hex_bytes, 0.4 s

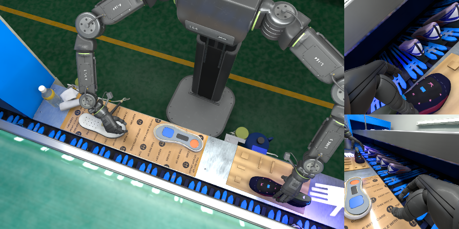R -233 1101 364, 57 82 5, 23 -10 -97, 12, tips 13 22 105, 13 57 105, 6 36 62, -8 33 55, -18 32 50. L 424 1130 104, -8 100 4, 46 0 89, 81, tips 12 7 104, 18 -87 105, 3 -88 106, -10 -88 102, -23 -83 88. Base. Camera 1252, -2 93 36, 100 2 0

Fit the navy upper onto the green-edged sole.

800800800800800800D8780080080080080080080080080080080080080080080066182A93C7FD80080E3818027C38047FF8518058018518028018558017FF82480D800800800
